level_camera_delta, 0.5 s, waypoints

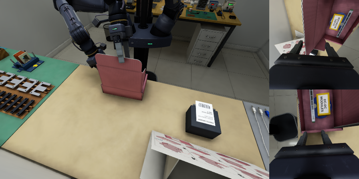R -158 475 538, 42 90 -10, -23 0 -97, 49. L -35 297 422, 16 88 -46, 21 42 88, 80. Base. Camera 554, 2 76 64, 100 -2 0

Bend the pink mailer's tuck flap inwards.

R499510501501501501501 L500509495500499500460 B500500500
